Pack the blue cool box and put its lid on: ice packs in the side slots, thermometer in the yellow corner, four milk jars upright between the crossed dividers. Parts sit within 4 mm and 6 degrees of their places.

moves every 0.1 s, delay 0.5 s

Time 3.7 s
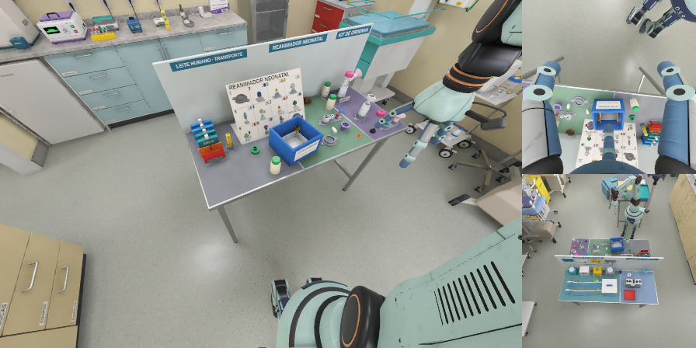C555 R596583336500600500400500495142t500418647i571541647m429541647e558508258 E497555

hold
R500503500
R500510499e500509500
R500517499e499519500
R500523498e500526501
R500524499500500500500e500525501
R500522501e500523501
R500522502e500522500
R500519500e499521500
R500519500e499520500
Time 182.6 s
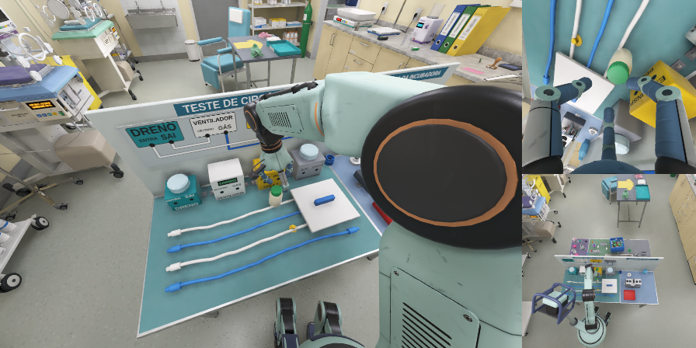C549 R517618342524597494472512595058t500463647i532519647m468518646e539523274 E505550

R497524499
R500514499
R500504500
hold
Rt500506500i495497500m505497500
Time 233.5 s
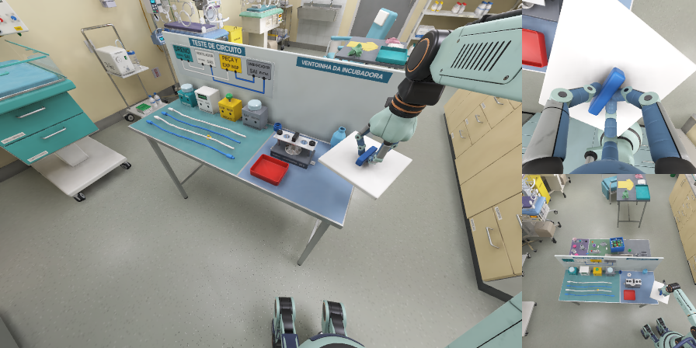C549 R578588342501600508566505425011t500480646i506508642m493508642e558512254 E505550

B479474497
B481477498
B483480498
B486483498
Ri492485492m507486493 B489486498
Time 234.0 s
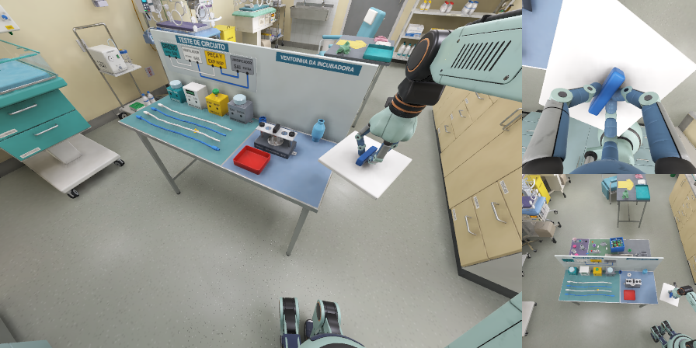C549 R578588343501600508566505425011t500480646i506508642m493508642e558512254 E505550

B491489498
B494492499
hold
hold
hold
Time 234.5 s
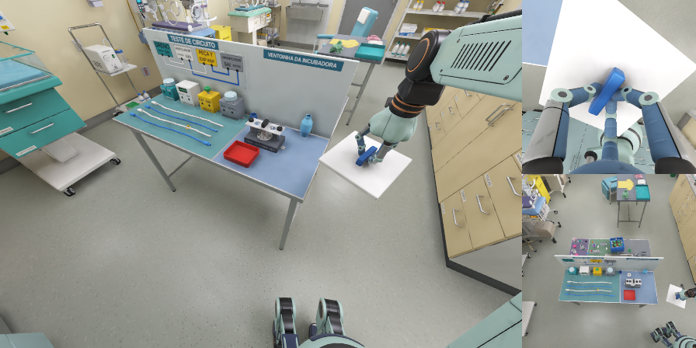C549 R578588343501600508566505425011t500480646i506508642m493508642e558512254 E505550

hold
hold
hold
hold
hold
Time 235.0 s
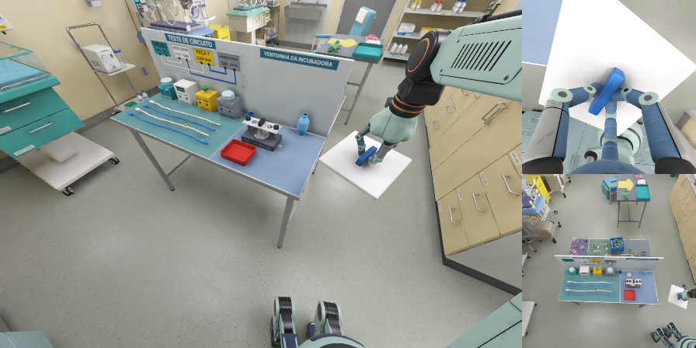C549 R578588342501600508566505425011t500480646i506508642m493508642e558512253 E505550

B502499500
B505497500
B508495500
Ri493485492m506486493 B512492500
B515490500
B519488500
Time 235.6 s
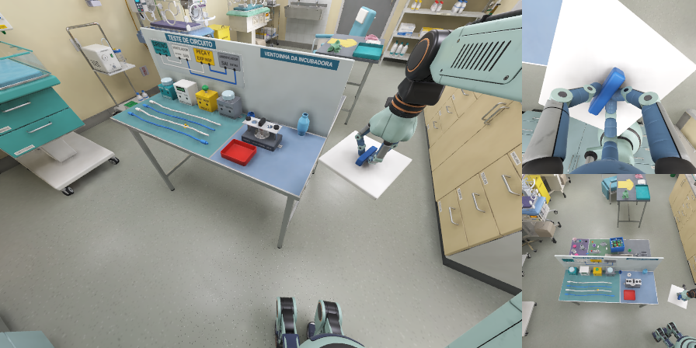C549 R578588343501600508566505425011t500480646i506508642m493508642e558512254 E505550

B522486499
B525484499
B528482500
B531480500
B535478500
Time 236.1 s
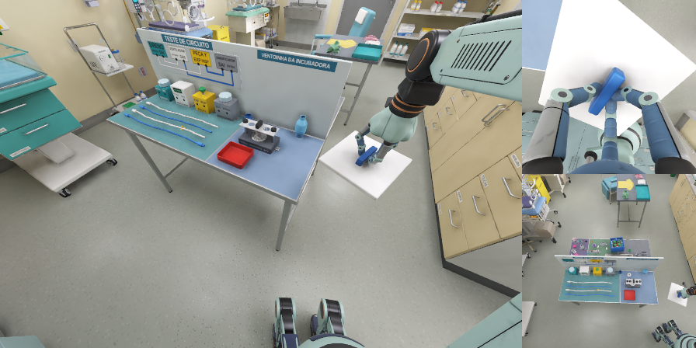C549 R578588343501600508566505425011t500480646i506508642m493508642e558512254 E505550

B537477499
B540475499
B543473499
Ri494485493 B545471500
B547470500
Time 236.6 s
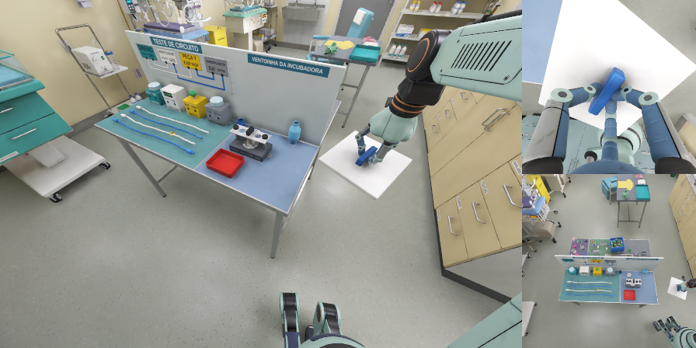C549 R578588343501600508566505425011t500480646i506508642m493508642e558512254 E505550

B550468499
B552467499
B553466499
B556465499
Rm505486494 B557464499
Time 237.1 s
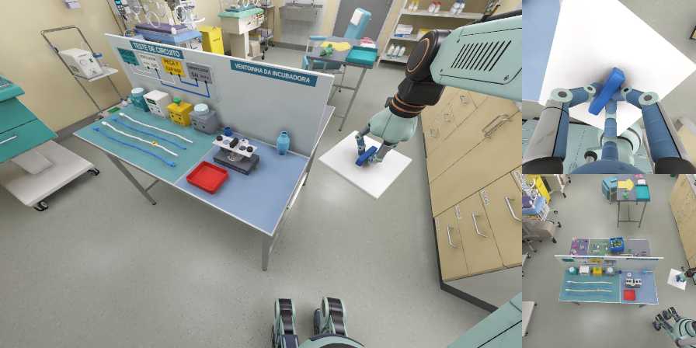C549 R578588343501600508566505425011t500480646i506508642m493508642e558512254 E505550

B559463500
B560462500
B561461499
B561461499
B562461499
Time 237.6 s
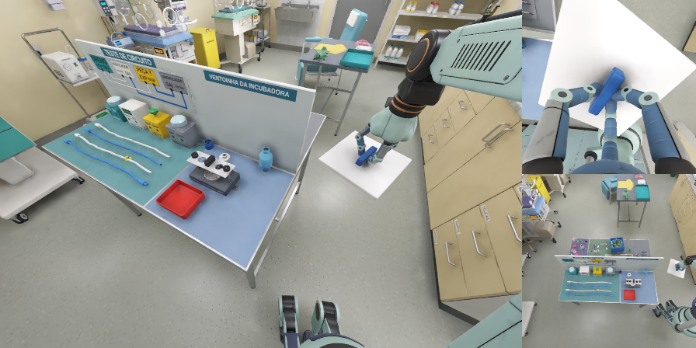C549 R578588343501600508566505425011t500480646i506508642m493508642e558512254 E505550

B563460499
B564459499
Ri495484493 B564459499
B565459499
B564459499
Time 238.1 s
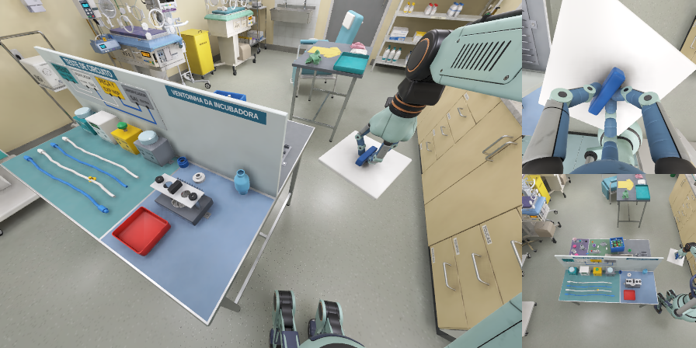C549 R578588343501600508566505425011t500480646i506508642m493508643e558512254 E505550

B563460499
B563460500
B563460500
B562461499
B561462499
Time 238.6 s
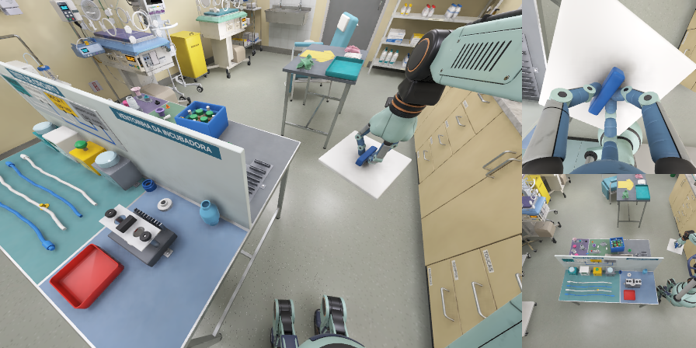C550 R578589342501600508566505425011t500479646i506508642m493507642e558512253 E505550

B559462499
B558463499
B556464499
Rm504486494 B554466499
B552467499
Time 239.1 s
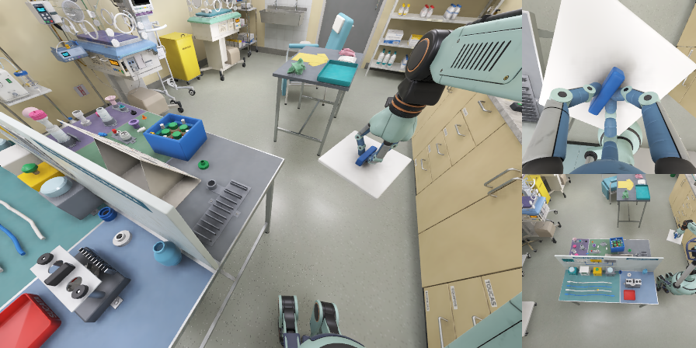C549 R578588342501600508566505425011t500479646i506508642m493507642e558512254 E505550

B550468500
B548470500
B546471499
B542473499
B540474500
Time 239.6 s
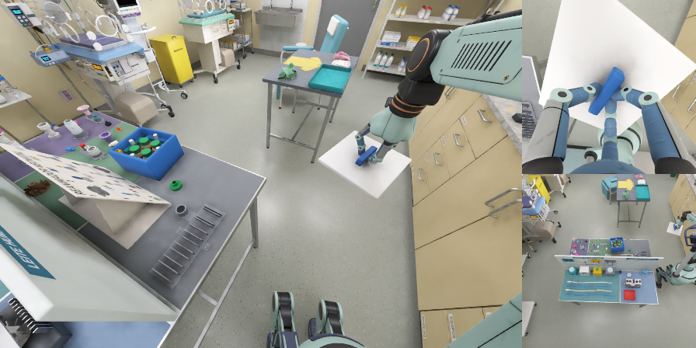C549 R578588342501600508566505425011t500479646i506507642m493507643e558512253 E505550

B538476500
B535478499
B532480499
B528482500
B525484500
